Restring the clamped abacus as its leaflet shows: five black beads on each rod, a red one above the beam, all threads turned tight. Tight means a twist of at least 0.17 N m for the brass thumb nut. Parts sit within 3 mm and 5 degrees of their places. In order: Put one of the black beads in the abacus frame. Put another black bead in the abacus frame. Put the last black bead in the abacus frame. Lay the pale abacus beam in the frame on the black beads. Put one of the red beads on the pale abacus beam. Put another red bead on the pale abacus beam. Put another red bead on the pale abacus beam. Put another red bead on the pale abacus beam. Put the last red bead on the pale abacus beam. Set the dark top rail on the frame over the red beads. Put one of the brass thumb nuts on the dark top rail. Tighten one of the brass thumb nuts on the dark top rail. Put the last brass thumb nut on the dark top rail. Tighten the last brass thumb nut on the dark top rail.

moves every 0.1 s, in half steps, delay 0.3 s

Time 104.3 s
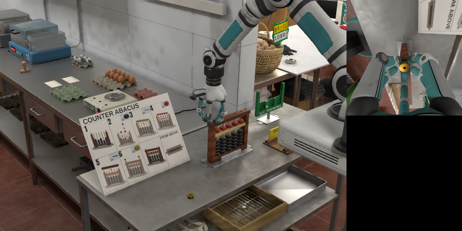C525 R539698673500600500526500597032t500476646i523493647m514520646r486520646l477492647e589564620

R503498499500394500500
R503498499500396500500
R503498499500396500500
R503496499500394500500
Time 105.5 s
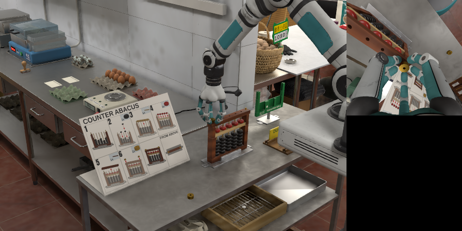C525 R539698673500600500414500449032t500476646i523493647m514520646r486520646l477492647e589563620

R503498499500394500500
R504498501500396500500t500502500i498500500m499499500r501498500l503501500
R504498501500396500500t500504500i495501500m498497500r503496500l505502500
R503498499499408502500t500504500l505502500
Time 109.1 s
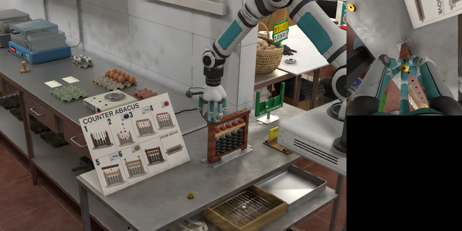C525 R539698673500600500571500571019t500483645i516495645m511514645r490514645l484494646e589564620

R506498499500606500500t500507496i489503494m492492494r506490494l512505493
R506498499500606500500t500502499i497501499m498498499r501498499l503501499
R506498499500592500500t500499500i501500500m500501500r500501500l499500500
R506498499500554500500m501501500r500501500
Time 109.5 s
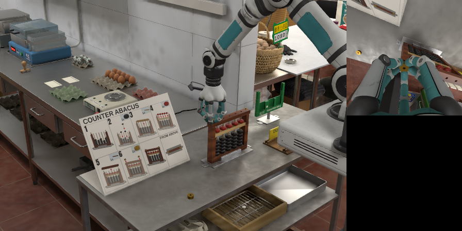C525 R539698673500600500600500499019t500483645i516495645m511514645r490514645l484494646e589564620

R503498499i501500499l500500499
R503498499t500500499m501501499r499501499l500500499
Rt500498500i503499500m502503500r498502500l498499500
Rt500497499l498499499
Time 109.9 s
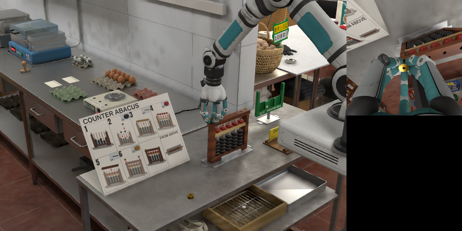C525 R539698673500600500581500441022t500480646i517494646m512515645r489515646l481493647e589564620

Rm501501500
R503498499500468500500t500499500i502500500m500501500r499501500l497499500
R503498499500426500500t500499501i502499501m500501501r498502501l497500501
R503498499500402500500t500499501i502499501m501502501
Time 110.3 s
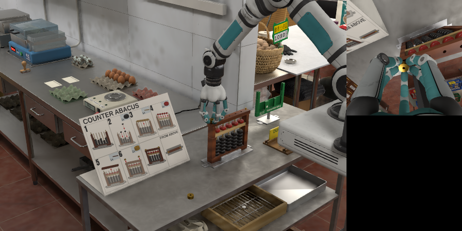C525 R539698673500600500580500440027t500478646i519494645m513517645r488517645l480493646e589564620

R503498499500396500500t500499501i502499501m501502501
R503498499500394500500
R503498499499394502500r499501500
R503498499499394502500
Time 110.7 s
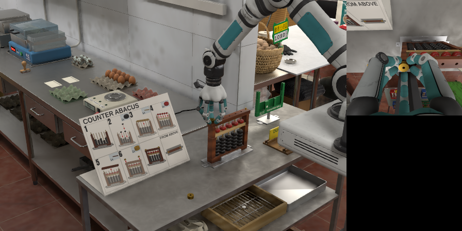C525 R539698673500600500598500482030t500477646i522493646m514518646r487519646l477492646e589564620

R504498501500394500500
R503498499500394500500
R503498499499396502500
R503498499499396502500
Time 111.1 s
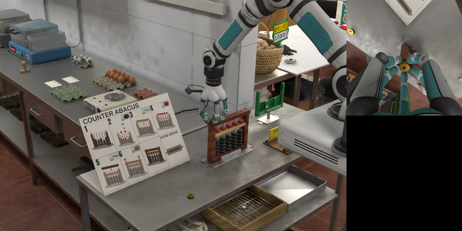C525 R539698673500600500582500557032t500476646i523493646m514519646r486519646l477493647e589564620

R503498499500394500500
R503498499500394500500
R503498499500394500500
R503498499500396500500
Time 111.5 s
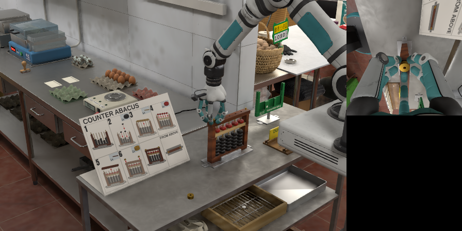C525 R539698673500600500518500598032t500476646i523493646m514519646r485520646l477493647e589564620

R503498499500396500500
R503498499500394500500
R503498499500394500500
R503498499499394502500
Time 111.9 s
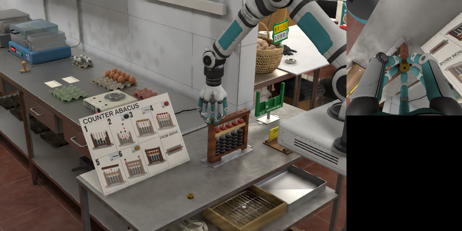C525 R539698673500600500442500582032t500476646i523493646m514519646r485520646l477493647e589564620

R503498499499394502500
R504498501500396500500
R503498499500396500500
R503498499500394500500
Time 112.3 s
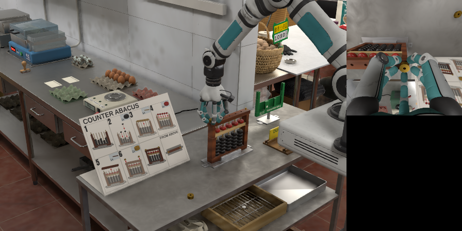C525 R539698673500600500401500516032t500476646i523493646m514519646r485520646l477493647e589564620

R503498499502394501500
R503498499502394501500
R503496499500394500500
R503496499500394500500
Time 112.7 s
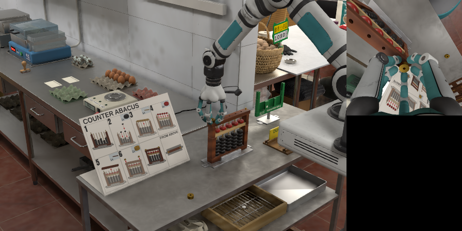C525 R539698673501600500419500442032t500476646i523493646m514519646r485520646l477493647e589564620

R503498499500396500500l501500500
R503498499500396500500t500504500i496501500m498498500r502497500l504501500
R503498499500396500500t500505500m497497500r503496500l505502500
R503498499500426500500t500505500i495502500l505502500
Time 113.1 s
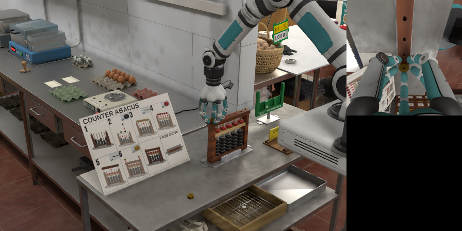C525 R539698673500600500485500401032t500476646i523493646m514519646r485520646l477493647e589564620

R503498499500468500500t500504500i495502500m497497500r503496500l505502500
Rm498497501l501500500
Rt500503499i496501498m498497499r503497498l505502498
Rt500507496i490503494m495493495r506492494l511504493
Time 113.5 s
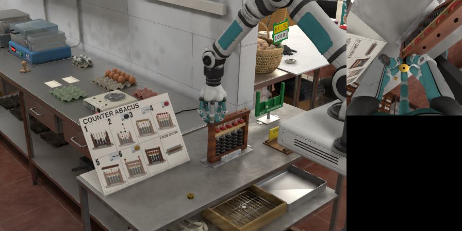C525 R539698673501600500552500414025t500480647i519494647m512517646r488517647l481494647e589564620

R504500501499532502500t500508495i488504493m494492494r507490493l513504492
R504498501499574502500t500508495
R504496498500598500500t500508496i488504493m494492495r507490494l514503493
R503498499500604500500t500510495i486505491m493491493r509488492l516503491
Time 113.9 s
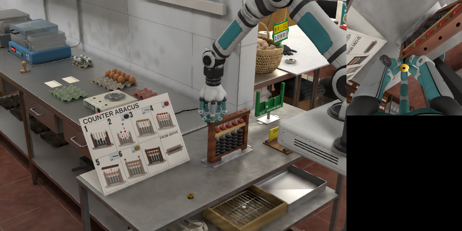C525 R539698673501600500554500416020t500482647i517494647m510514646r489515646l482494647e589564620

R503498499500606500500t500511494i484506490m491489492r510486491l518504490
R504496501500606500500t500512493i483506489m491488491r510485489l519504489
R503496499500606500500
R503496499500606500500r511485489
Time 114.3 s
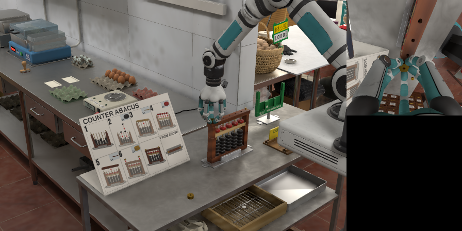C525 R539698673500600500493500400019t500483646i516494646m510514645r489515646l483495646e589564620

R504496501500606500500r511486490
R504496501500604500500
R504496501500604500500
R504496501500606500500
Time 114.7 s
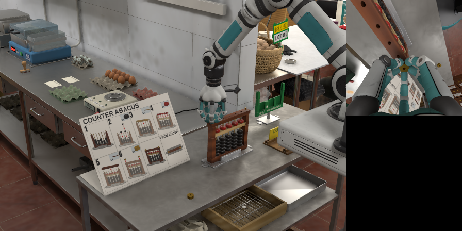C525 R539698673500600500424500435018t500484645i516494646m510514645r489514645l483495646e589564620

R504496501500606500500
R504496501500606500500i483507489m489489491r510485490l519502489
R504496501500606500500
R504496501500606500500
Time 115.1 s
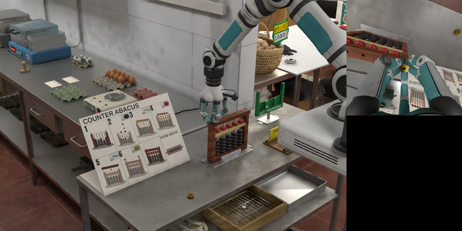C525 R539698673500600500400500508018t500484645i516494646m511514645r490515645l484496646e589564620

R504496501500606500500
R504496501500604500500
R504496501500604500500
R504498501500606500500
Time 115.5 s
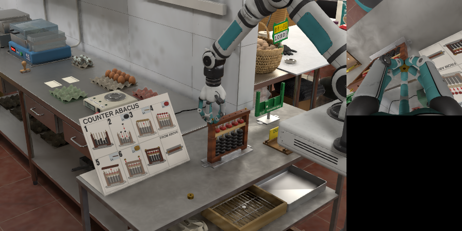C525 R539698673500600500436500577018t500484645i516494646m510514645r490515645l484495646e589564620

R504498501502606501500
R504498501502606501500i483508489m490489492
R504498501500606500500i484511489l519501490
R504496501500606500500
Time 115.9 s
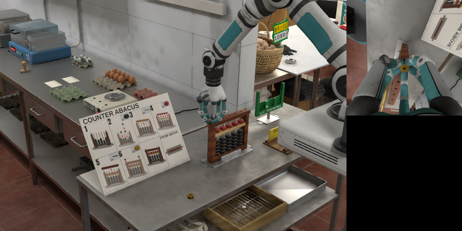C525 R539698673500600500509500600018t500483645i516494646m510514645r490514645l484495646e589564620

R504496501500606500500
R506498499500606500500
R504498501500606500500i484511489m489490492r509485490l521499488
R504498501502606501500t500511494i485508490m490491493r508487491l520499489
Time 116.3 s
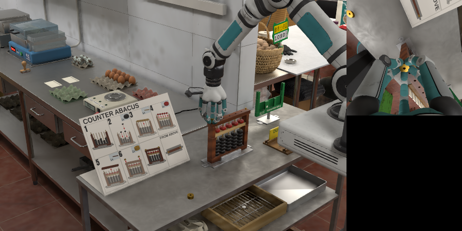C525 R539698673500600500577500564018t500483646i516493645m510514645r489514645l484495646e589564620

R504498501502606501500t500505497i494505496m496496497r504494496l509498496
R504498501500604500500t500501500i500501500m501500500r500501500l500497501
R503498499500574500500t500500499i501501500m501501500l498496501
R503498499500534500500t500500499i501501500m501501500l499496501
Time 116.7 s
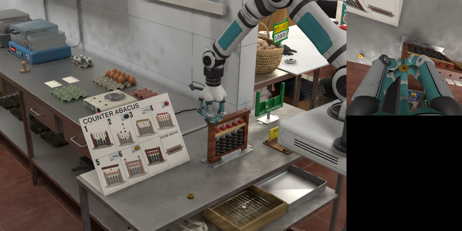C525 R539698673500600500600500491018t500483646i516492646m510513645r490514645l481504646e589564620

Rt500499500i502501500m500501500r500500499l499496500
Rt500498500i503501500m501502500r499501499l499497500
Rt500496500i505500500m502503500r497503500l497498500
Rr498502500
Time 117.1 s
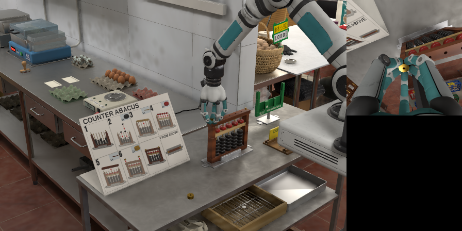C525 R539698673500600500581500441022t500481646i516491646m512514645r489516646l480501646e589564620

R503498499500482500500l497498500
R503498499500442500500t500499501i502500501m501502501r499501501l498496500
R503496499500410500500
R503496499500398500500
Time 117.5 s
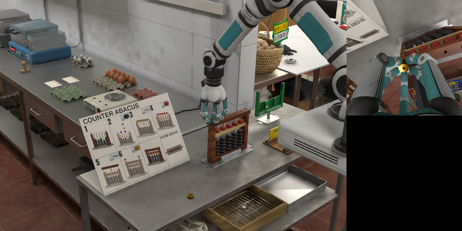C525 R539698673500600500581500441028t500478646i520491646m513517645r487518645l478498647e589564620

R503496499502396501500i501500500
R503496499502394501500t500499500m500501500l500499500
R504496501500394500500i501501500
R504496501498394499500
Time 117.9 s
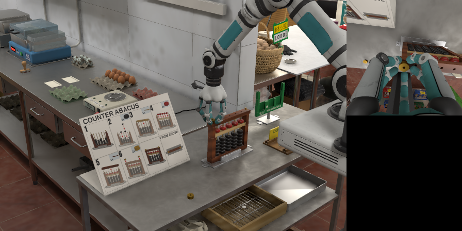C525 R539698673500600500600500494031t500477647i522492646m514518646r486519646l476494647e589564620

R503496499500396500500r500501500
R503496499499396502500l500499500
R503496499500394500500
R503498499500394500500
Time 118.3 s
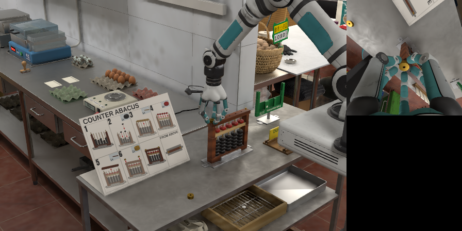C525 R539698673500600500574500567032t500476647i523492646m514519646r486519646l476493647e589563620

R503498499500394500500
R503498499500396500500
R503498499500396500500
R503498499500394500500
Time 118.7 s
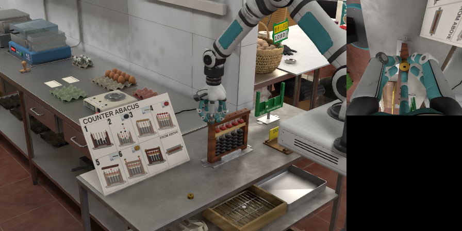C525 R539697673500600500505500600032t500476647i523493646m514519646r486520646l476492647e589563620

R503498499500394500500
R503498499500394500500
R503498499500396500500
R503498499500396500500
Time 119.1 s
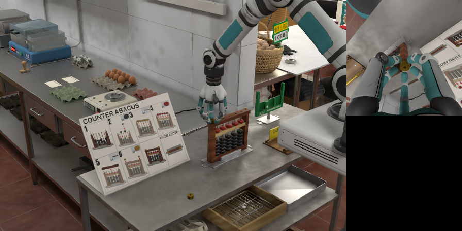C525 R539697673500600500433500574032t500476647i523493646m514519646r486520646l476492647e589563620

R503498499500394500500
R503498499500394500500
R503498499500396500500
R503496499500396500500
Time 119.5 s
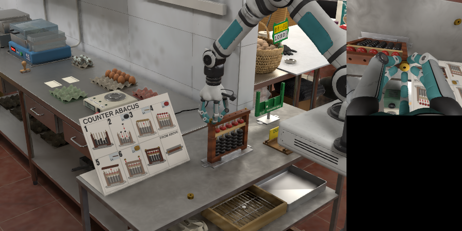C525 R539697673500600500400500505032t500476647i523493646m514519646r486520646l476492647e589563620

R503496499500394500500
R503498499500394500500
R503498499500394500500
R503498499500394500500
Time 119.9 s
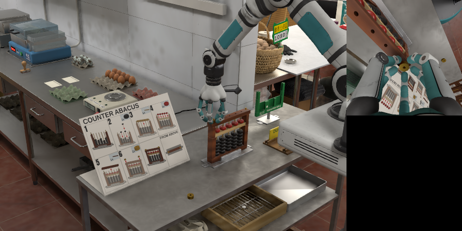C525 R539697673500600500426500432032t500476647i523493646m514519646r486520646l476492647e589563620

R503498499500396500500
R504498501500396500500
R504498501499412502500t500503500i498501500m499499500r501498500l503501500
R503502499499452502500t500505500i496501500m498497500r502496500l505502500
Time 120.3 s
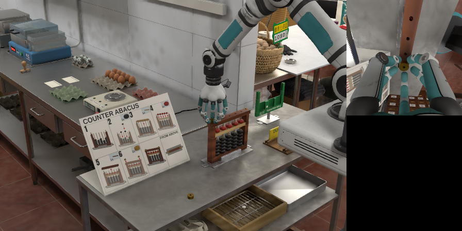C525 R539697673501600500497500400032t500476647i523493646m514519646r486520646l476492647e589563620

R503504499500484500500t500505500i496501500
Rt500505500i496501500m498497500r503496500l505502500
Rt500500499i496501500m498497500r503496500l504501500
Rt500501499i499500499m500499500r501499499l502500499
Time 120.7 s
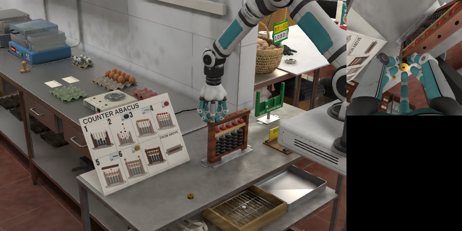C525 R539697673500600500553500415029t500478647i522493646m513518646r487519647l478493647e589564620

Rt500506497i494502497m496495497r504494496l508502496
R503498499502518501500t500511495i488504493m493490493r507490493l513505492
R503498499502558501500t500513493i485505491m491488491r509487491l516506490
R506496499500590500500t500509496i490503494m493491494r506490494l512503493
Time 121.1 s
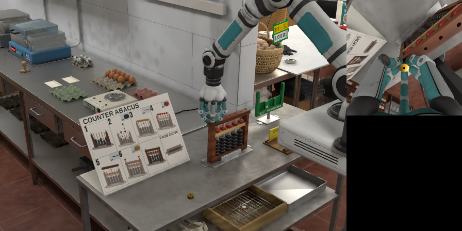C525 R539698673501600500555500416023t500480646i518494646m512515646r489515647l482494647e589564620

R506496499500604500500t500509495i490504494r506488493l513503493
R503496499500606500500t500511494i488505493m492490493r506487492l515503491
R503496499500606500500t500512494i487506492m491488492r507485491l517503490
R504496501500606500500t500513493i486506491m490487491r508484490l518504489
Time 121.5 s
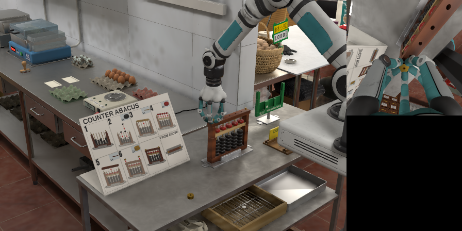C525 R539698673500600500520500402019t500482646i515494645m511514645r491515646l483496646e589564620

R504496501500604500500
R503496499500604500500
R504496501500606500500
R504496501500606500500
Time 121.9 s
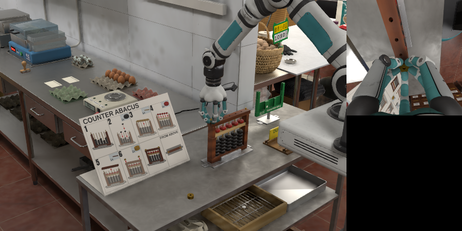C525 R539698673501600500444500417019t500483646i515495645m510514645r491515645l483495646e589564620

R504496501500606500500
R504496501502606501500
R504496501502606501500i486506491m491487491r507483490l518503490
R504496501500606500500
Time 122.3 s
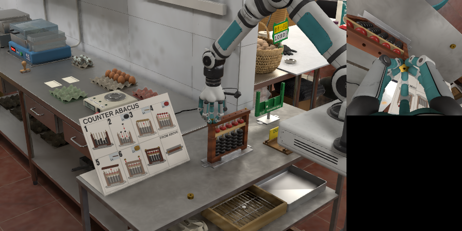C525 R539698673501600500402501481019t500483646i515495645m510514645r491515645l483496645e589564620

R504496501499606502500
R504496501500606500500
R504496501500606500500
R504496501500604500500
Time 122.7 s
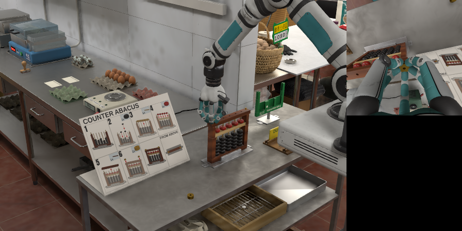C525 R539698673500600500418500557019t500483646i516495645m511514645r491515645l484495646e589564620

R504496501500606500500
R504496501500606500500r506483490l517503490
R504496501502606501500
R506496499502606501500
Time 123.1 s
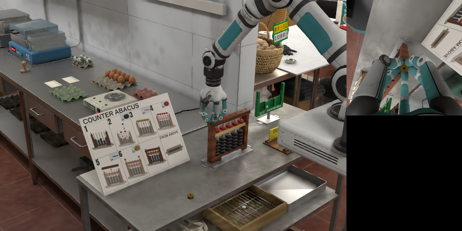C525 R539698673500600500482500598019t500483646i516495645m511514645r491515645l484495646e589564620

R506496499500606500500
R506496499500606500500
R506496499500604500500
R506498499500604500500
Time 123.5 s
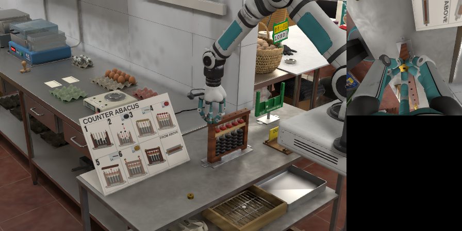C525 R539698673500600500557500582019t500483646i516495645m511514645r490515645l484495646e589564620

R506498499500606500500i486508491r505483490l518501490
R506498499500606500500t500508496i491505495m494492495r503490495l511501495
R504498501500606500500t500502499i498501499m499499499r501498499l502501499
R504498501500590500500t500500499i500499500m501500500r500501500l500501500
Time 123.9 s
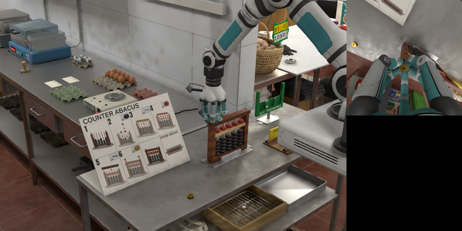C525 R539698673500600500598500518019t500482646i516494645m511513645r491514645l483496645e589564620

R504498498500550500500i501500500m501500500l500500499
Rt500499500i501500500m501501500r500500499l500500499
R503498499i501500500r499500500
Rt500497500i503500500m502503500r498503500l497499500
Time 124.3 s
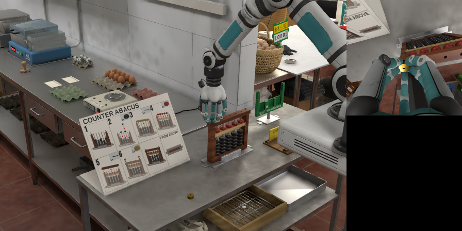C525 R539698673500600500584500446021t500481646i516494645m511514645r490516646l482496646e589564620

Ri504500500m501502500r497503500l497498500
R503498499500496500500i502500500r498502500
R503498499500462500500t500498500i502500500m501502500
R503496499500422500500i502500501m501502501r499501501l499499501
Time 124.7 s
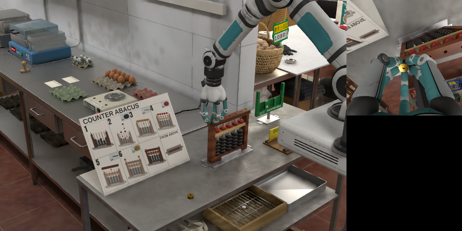C525 R539698673500600500580500441026t500478646i519493645m513516645r489517646l480495646e589564620

R503496499500402500500m501502501r498501501
R503496499502398501500m501502501
R503496499502396501500i501500500l499499500
R503496499500396500500
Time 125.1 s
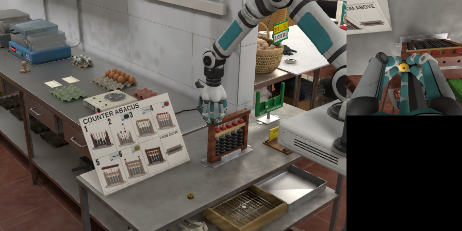C525 R539698673500600500597500475030t500476646i521493646m514518646r487519646l478493646e589564620

R503496499498398499500
R504496501500398500500
R504496501499398502500
R503496499500398500500
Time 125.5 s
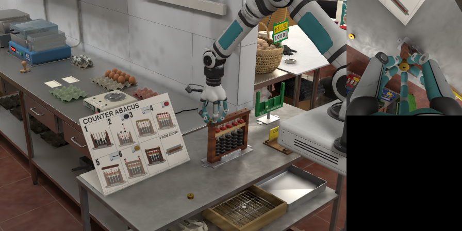C525 R539698673500600500587500550032t500476646i522493646m514519646r486519646l477492647e589563620

R503498499500398500500
R503498499500396500500
R503498499500396500500
R503498499500398500500
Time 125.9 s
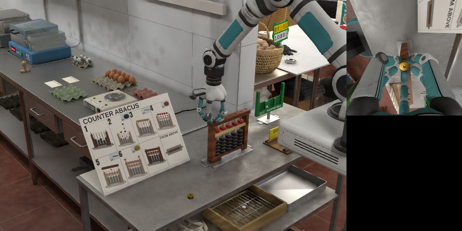C525 R539697673500600500528500596032t500476646i523493646m514519646r486519646l477492647e589563620

R503498499500398500500
R503498499500398500500
R503498499500398500500
R503498499500394500500
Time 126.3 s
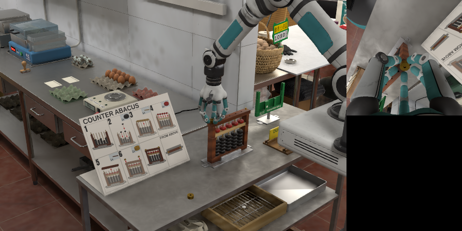C525 R539697673500600500453500588032t500476646i523493646m514519646r486519646l477492647e589563620

R503496499500392500500
R503496499500392500500
R503498499500392500500
R503498499500392500500
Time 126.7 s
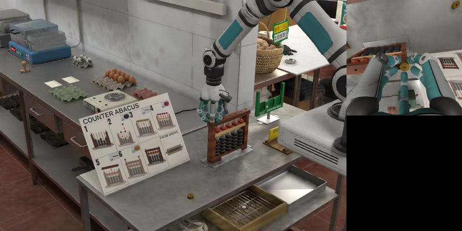C525 R539697673500600500404500530032t500476646i523493646m514519646r486519646l477492647e589563620

R503498499500394500500
R503498499500394500500
R503498499500392500500
R503498499500394500500
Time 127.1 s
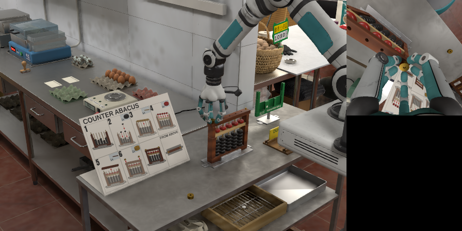C525 R539697673500600500413500452032t500476646i523493646m514519646r486519646l477492647e589563620

R503498499500404500500t500501500i499500500m499500500r501499500l502501500
R503500499500440500500t500504500i496501500m497497500r503496500l505502500
R503502499500478500500t500508500i493502500m495494500r505493500l508503500
R503502499m494492500r503496500l505502500
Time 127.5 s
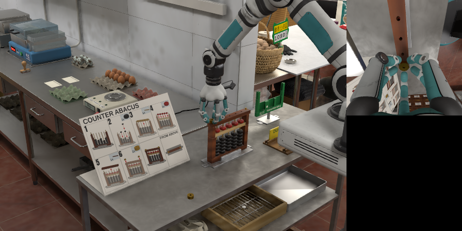C525 R539697673501600500473500404032t500476646i523493646m514519646r486519646l477492647e589563620

Ri496501500m497496500r503496500l503501500
Rt500501500i499500500m500499500r502498499l503501499
Rt500510495i487504493m492489492r509487492l516505492
R504500501500508500500t500519488i475508482m485479482r517477481l527508481
